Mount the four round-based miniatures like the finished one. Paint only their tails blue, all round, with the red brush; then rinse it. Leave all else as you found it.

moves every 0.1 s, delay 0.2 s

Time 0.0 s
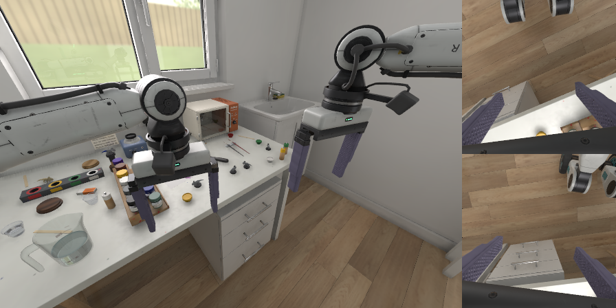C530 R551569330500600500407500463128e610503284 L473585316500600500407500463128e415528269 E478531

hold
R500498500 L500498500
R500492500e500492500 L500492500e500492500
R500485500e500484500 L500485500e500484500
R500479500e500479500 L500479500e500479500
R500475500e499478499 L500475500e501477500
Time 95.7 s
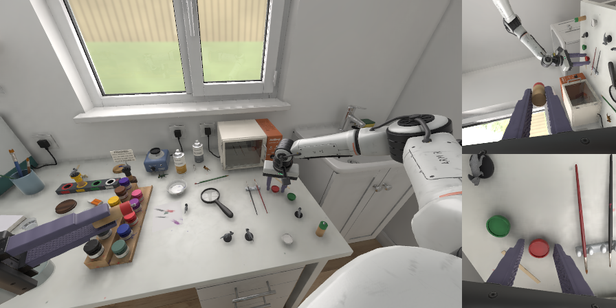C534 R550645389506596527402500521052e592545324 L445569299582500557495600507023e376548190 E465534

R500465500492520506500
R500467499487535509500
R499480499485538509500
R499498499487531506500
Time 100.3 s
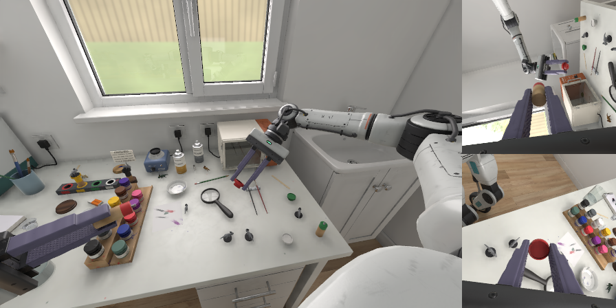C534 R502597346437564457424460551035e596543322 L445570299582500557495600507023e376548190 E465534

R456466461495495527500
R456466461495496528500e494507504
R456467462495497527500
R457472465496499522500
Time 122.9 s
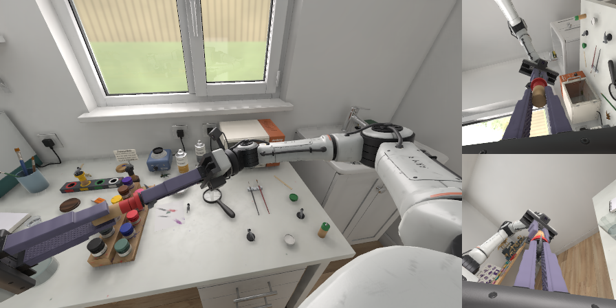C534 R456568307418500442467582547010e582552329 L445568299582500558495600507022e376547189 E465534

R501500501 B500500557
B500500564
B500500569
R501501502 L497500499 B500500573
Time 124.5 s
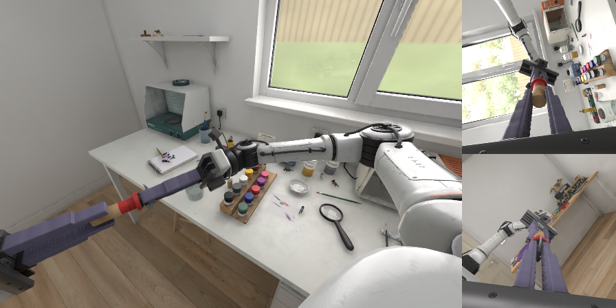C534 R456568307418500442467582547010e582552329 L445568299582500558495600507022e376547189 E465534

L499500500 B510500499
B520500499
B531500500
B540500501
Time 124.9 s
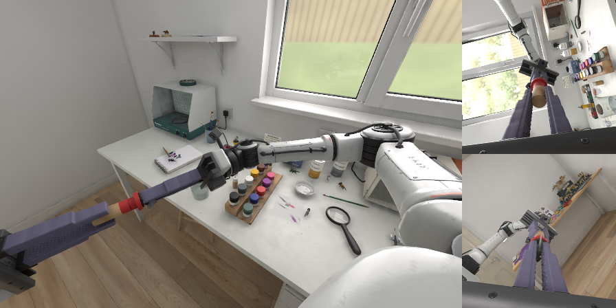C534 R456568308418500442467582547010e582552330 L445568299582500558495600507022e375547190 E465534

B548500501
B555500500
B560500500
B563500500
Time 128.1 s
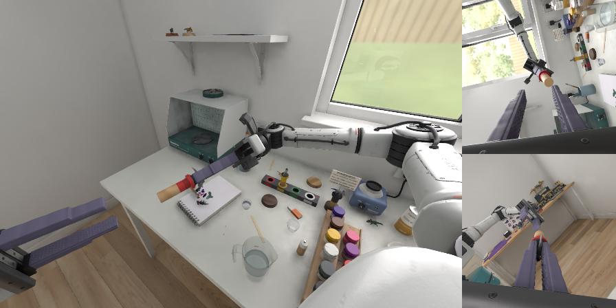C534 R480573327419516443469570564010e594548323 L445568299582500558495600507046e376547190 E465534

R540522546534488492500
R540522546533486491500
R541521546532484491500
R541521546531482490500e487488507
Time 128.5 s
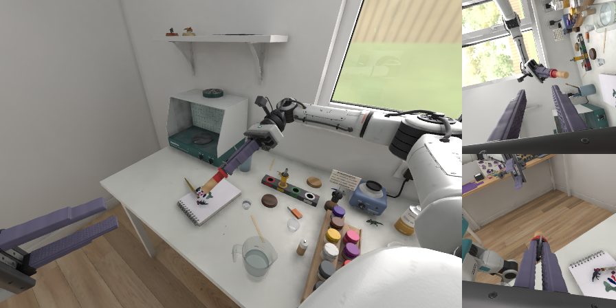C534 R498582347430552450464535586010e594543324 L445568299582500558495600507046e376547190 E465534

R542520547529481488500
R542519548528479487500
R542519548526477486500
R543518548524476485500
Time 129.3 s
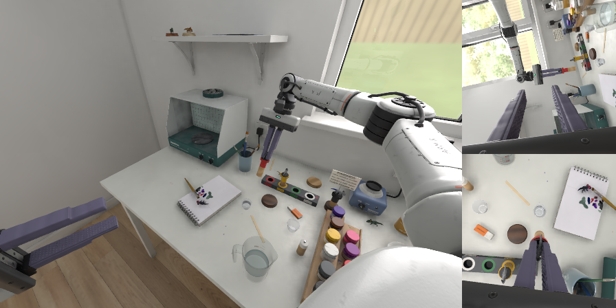C534 R535599388480597485417492556010e580538330 L445568299582500558495600507046e376547190 E465534

R512534516506491493500
R504525507503496497500
R501510502
R500501500
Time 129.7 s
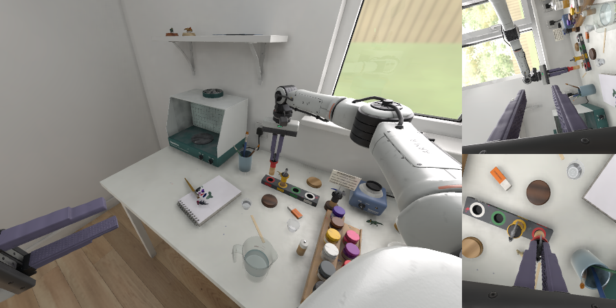C534 R547613400500600499406500535010e576541332 L445568299582500558495600507046e376547190 E465534

hold
hold
R499506501
R498515502
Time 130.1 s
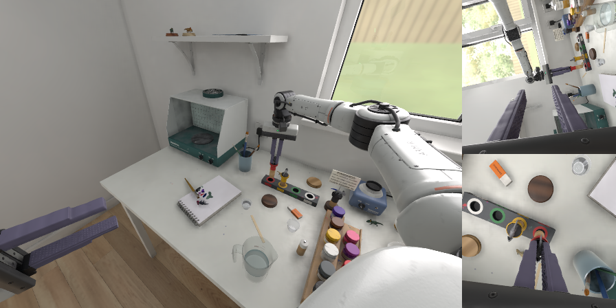C534 R547615401500600500406500534010e576542332 L445568299582500558495600507046e376547190 E465534

R498520502e496505502
R499519501e497504500
R500514501
R500511500
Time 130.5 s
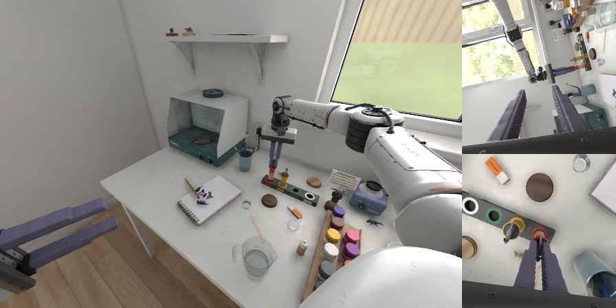C534 R547621401500600500406500534010e574544332 L445568299582500558495600507046e376547190 E465534

R500506500
R500502500
hold
hold
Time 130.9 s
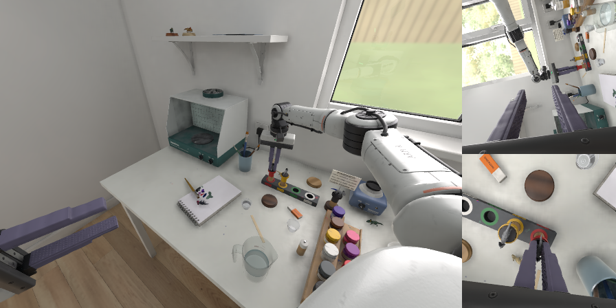C534 R546626402500600500406500534010e573545333 L445568299582500558495600507046e376547190 E465534

R500501500500499500512
hold
hold
hold
hold
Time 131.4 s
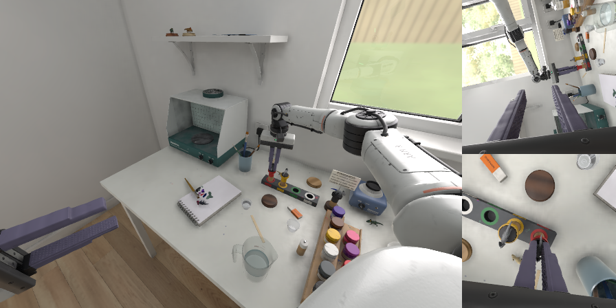C534 R546626402500600500406500533010e573545333 L445568299582500558495600507046e376547190 E465534

hold
R500496500
R500483501
R500472501
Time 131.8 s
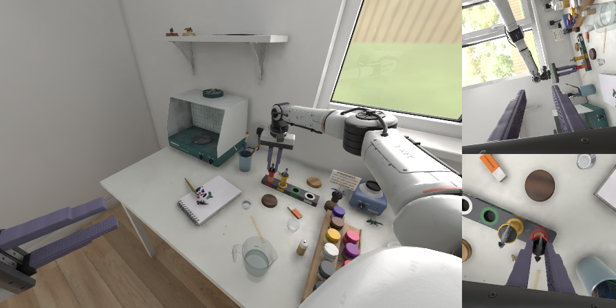C534 R546626401500600500406500533022e573545333 L445568299582500558495600507046e376547190 E465534

R500472499
R500479499
R500490500500500500500
hold
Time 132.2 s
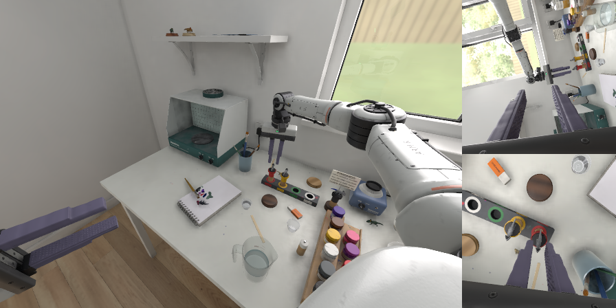C534 R546615402500600500406500533022e575542333 L445568299582500558495600507046e376547190 E465534

R500500500
hold
B499500500
B493500500
B483500500
B472500500
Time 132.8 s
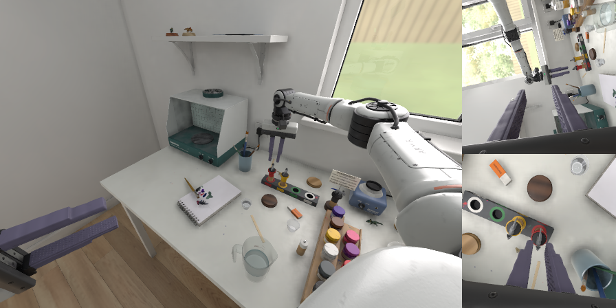C534 R546614401500600500406500533022e575541332 L445568299582500558495600507046e376547190 E465534

B463500500
B454500500
B447500500
B441500500
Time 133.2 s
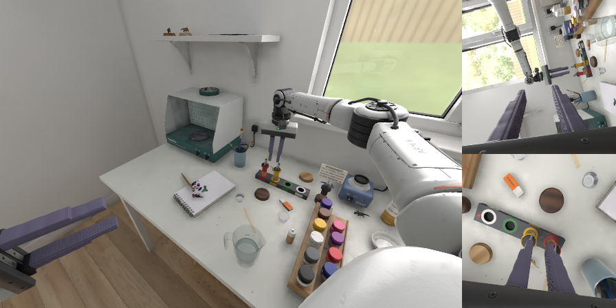C534 R546614401500600500406500533022e573541334 L445568299582500558495600507046e374547192 E465534

B438500500
B435500500
B434500499
B436500499
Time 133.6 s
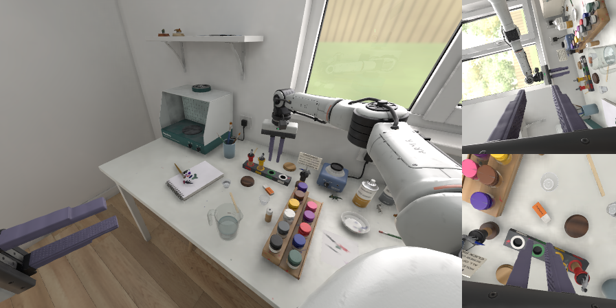C534 R546614402500600500406500533022e573541335 L445568299582500558495600507046e374547193 E465534

B439500500
B443500500
B449500500
B456500500
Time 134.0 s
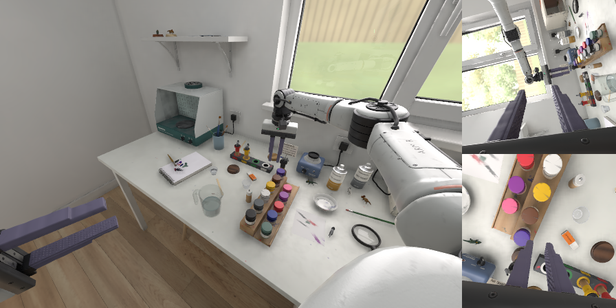C534 R546614402500600500406500533022e573541335 L445568299582500558495600507046e374547192 E465534

B465500500
B474500500
B485500500
B494500499
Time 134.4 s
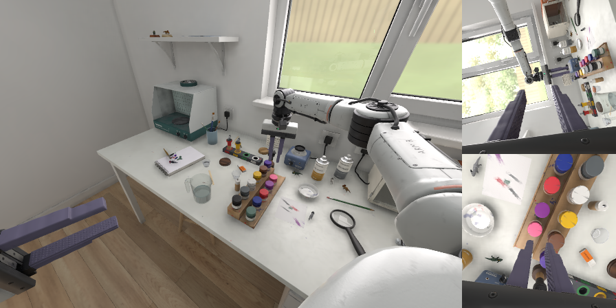C534 R546613402500600500406500533022e574541334 L445568299582500558495600507046e375547191 E465534

B499500495
B500500486
R501500500 B498500476
R502500500 B496500467
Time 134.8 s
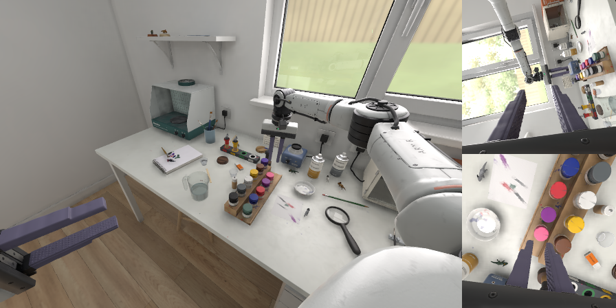C534 R546614402500600500406500533022e575541332 L445568299582500558495600507046e376547189 E465534

L501500500 B495500459
R501500500 B495500451
R501500500 L501500501 B494500444
R501500500500501500500 B493501438
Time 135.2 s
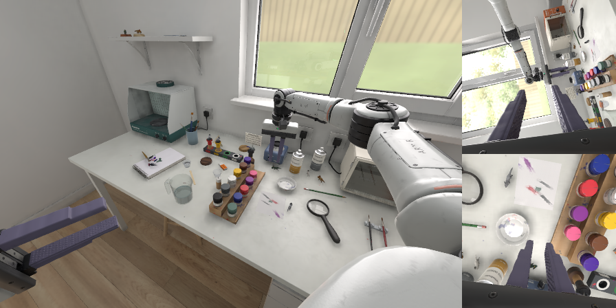C534 R547614402500600500406500533022e573541334 L445568299582500558495600507046e376547187 E465534

R501500499 B493501433
B493501428
B492500424
R501500500 B492500422
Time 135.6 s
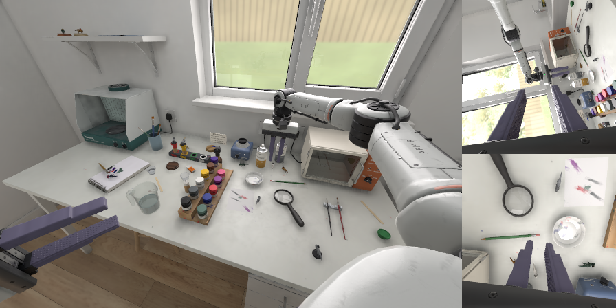C534 R547614401500600500406500534022e572541334 L446568300582500558495600507046e376547187 E465534

B492500421
L500500500 B492501421
B492501422
B492501424
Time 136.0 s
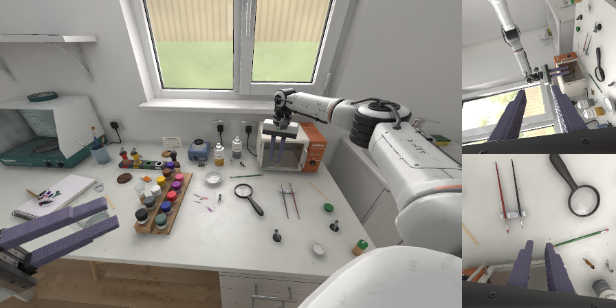C534 R547614401500600500406500534022e572541334 L446568300582500558495600507046e376547186 E465534

B493500427
B493500431
B493500436
B494501442
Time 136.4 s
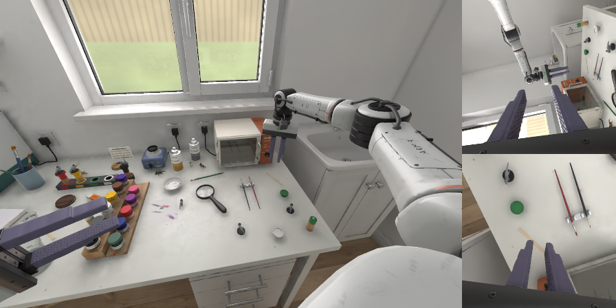C534 R547614401500600500406500534022e572541334 L446568300582500558495600507046e376547187 E465534

R499500500 L499500499 B495501450
B496500457
B497500465
R500500500 B497500474
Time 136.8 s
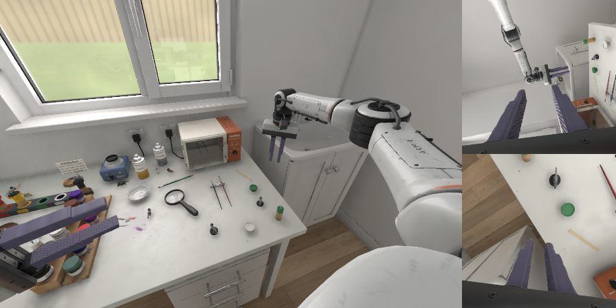C534 R547614401500600500406500534022e574541333 L446568300582500558495600507046e376547188 E465534

R499499500 B498500484
R498499500500499500500 L499500499 B499500493
hold
hold
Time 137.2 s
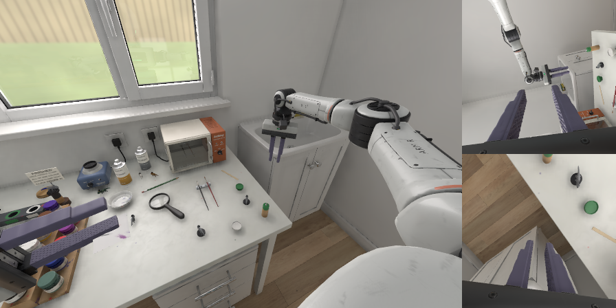C534 R547613402500600500406500534022e575541332 L445568300582500558495600507046e376547190 E465534

hold
hold
R495500485500503500524
R489500468500506500500
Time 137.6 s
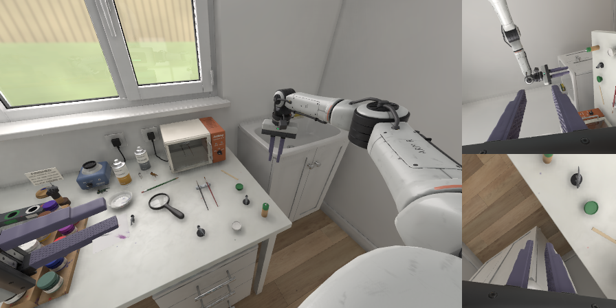C534 R547614402500600500406500533022e575541332 L445568299582500558495600507046e376547190 E465534

R487500455500507500500
R484501447500509500500
R482501443499510500500
R482502444499510501500
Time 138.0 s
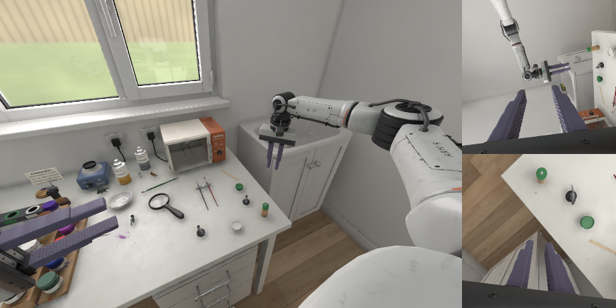C534 R542614387500600501409500542027e586540328 L445568299582500558495600507046e376547190 E465534

R483508447499509501500
R486516453499508500500
R491525469499505500500
R495530484498503501500
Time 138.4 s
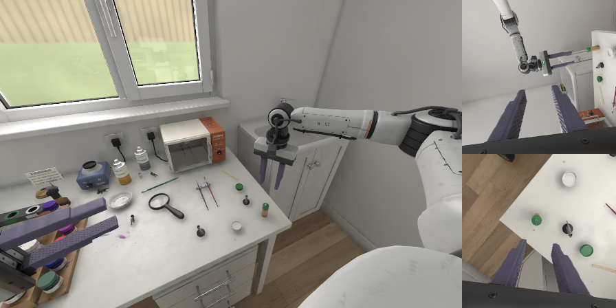C534 R534616363500600501416499554046e596541322 L445568299582500558495600507046e376547190 E465534

R498520494
hold
hold
R500500500
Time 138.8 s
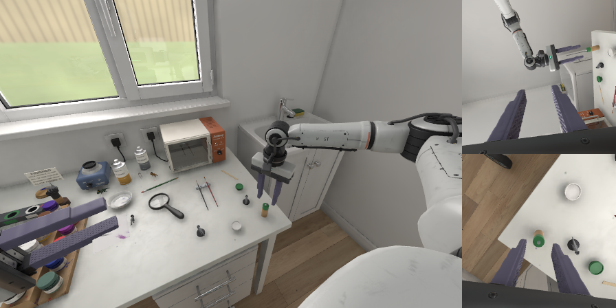C534 R532626357500600500418500557046e597543321 L445568299582500558495600507046e376547190 E465534

R500502500
R500511500
R501520500501499499500e496502504
R501522500e495501504
R500520500
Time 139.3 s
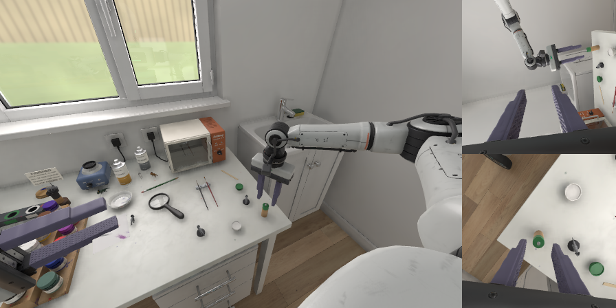C534 R532628357500600500418500557046e597544322 L445568299582500558495600507046e376547190 E465534

R500518499
R500516500
R500509500
R500503500
